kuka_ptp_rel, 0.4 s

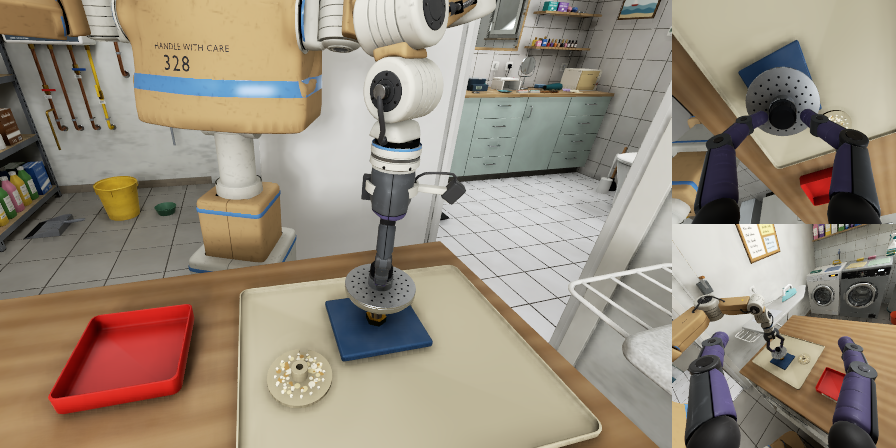R joints 89 34 -38 133 -64 -12 -127, 366 -10 508, 43 88 -20, 83 -47 -31, 126, tips 0 -74 146, 0 74 147. L joints 104 47 -117 81 -74 12 -56, 430 414 120, 0 0 -100, 100 0 0, 38, tips 0 27 146, 0 -27 147. Torso joints 542. Base. Camera 830 407 398, -87 -13 -47, -17 99 3

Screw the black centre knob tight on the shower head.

R: PTP_REL {A1 -0.13, A2 0.03, A3 -0.02, A4 0.07, A5 0.05, A6 -0.07, A7 -0.07}
L: PTP_REL {A1 -0.15, A2 0.18, A3 0.14, A4 0.36, A5 0.06, A6 -0.43, A7 45.05}
